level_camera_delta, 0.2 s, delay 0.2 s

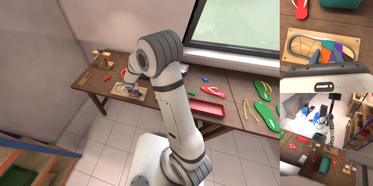R -69 642 521, 2 89 45, 100 0 -3, 44. Base. Camera 685, 0 80 60, 100 0 0

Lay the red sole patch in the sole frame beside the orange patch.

R484473509497491504533 B500500500
